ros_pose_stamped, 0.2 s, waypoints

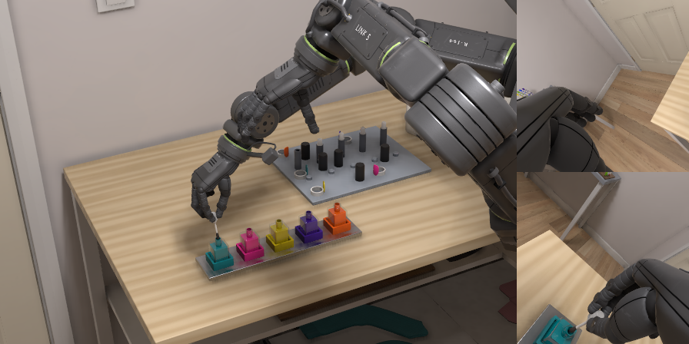R 632 54 122, 0 0 -100, 69 72 0, 3, tips 13 31 105, 20 46 106, 6 48 106, -8 35 50, -18 34 46. L 433 217 412, 0 0 -100, -93 -38 0, 81, tips 13 10 103, 18 -89 104, 3 -90 105, -11 -90 102, -24 -88 86. Base. Camera 34 1256 993, 33 -80 -51, -93 -36 -4
right_pose: {position: {x: 0.6320, y: 0.0538, z: 0.1224}, orientation: {x: 0.372, y: 0.928, z: 0.001, w: 0.002}}
right_gripper: {position: 0.0032}
right_thumb: {thumb_x: 0.0128, thumb_y: 0.0308, thumb_z: 0.1047}
right_index: {index_x: 0.0199, index_y: 0.0456, index_z: 0.1057}
right_middle: {middle_x: 0.0056, middle_y: 0.0476, middle_z: 0.1057}
right_ring: {ring_x: -0.0083, ring_y: 0.0346, ring_z: 0.0496}
right_little: {little_x: -0.0182, little_y: 0.0341, little_z: 0.0456}
left_pose: {position: {x: 0.4331, y: 0.2174, z: 0.4119}, orientation: {x: 0.831, y: -0.557, z: -0.001, w: 0.000}}
left_gripper: {position: 0.0806}
left_thumb: {thumb_x: 0.0127, thumb_y: 0.0103, thumb_z: 0.1033}
left_index: {index_x: 0.0177, index_y: -0.0890, index_z: 0.1043}
left_middle: {middle_x: 0.0033, middle_y: -0.0895, middle_z: 0.1052}
left_ring: {ring_x: -0.0105, ring_y: -0.0901, ring_z: 0.1021}
left_little: {little_x: -0.0237, little_y: -0.0879, little_z: 0.0857}
base: {forward: 0.0000, left: 0.0000, turn_left: 0.000}

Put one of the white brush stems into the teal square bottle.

right_pose: {position: {x: 0.6304, y: 0.0531, z: 0.1018}, orientation: {x: 0.372, y: 0.928, z: 0.002, w: 0.002}}
right_gripper: {position: 0.0000}
right_thumb: {thumb_x: 0.0138, thumb_y: 0.0375, thumb_z: 0.1023}
right_index: {index_x: 0.0198, index_y: 0.0420, index_z: 0.1044}
right_middle: {middle_x: 0.0053, middle_y: 0.0428, middle_z: 0.1036}
right_ring: {ring_x: -0.0084, ring_y: 0.0347, ring_z: 0.0493}
right_little: {little_x: -0.0179, little_y: 0.0341, little_z: 0.0456}
left_pose: {position: {x: 0.4329, y: 0.2172, z: 0.4120}, orientation: {x: 0.831, y: -0.557, z: -0.001, w: 0.000}}
